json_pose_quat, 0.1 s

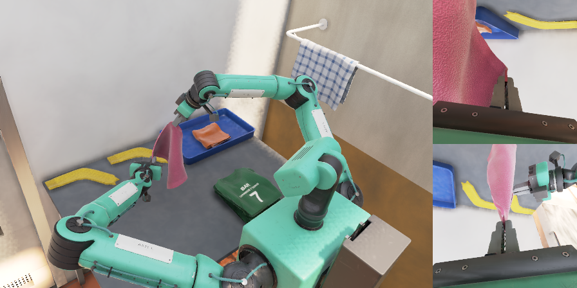R 618 27 404, 46 21 -87, -42 91 -1, 3. L 687 88 210, 65 -71 -26, 73 68 -1, 3. Base. Camera -193 639 1100, 56 -57 -61, -66 -75 9
{"right": {"position": [0.618, 0.027, 0.404], "rotation": [0.253, -0.210, 0.943, 0.052], "gripper": 0.003}, "left": {"position": [0.687, 0.088, 0.210], "rotation": [0.555, 0.317, 0.729, -0.245], "gripper": 0.003}, "base": [0.000, 0.000, 0.000]}

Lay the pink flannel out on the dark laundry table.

{"right": {"position": [0.619, 0.026, 0.402], "rotation": [0.252, -0.223, 0.940, 0.055], "gripper": 0.000}, "left": {"position": [0.687, 0.093, 0.212], "rotation": [0.547, 0.330, 0.731, -0.240], "gripper": 0.000}}
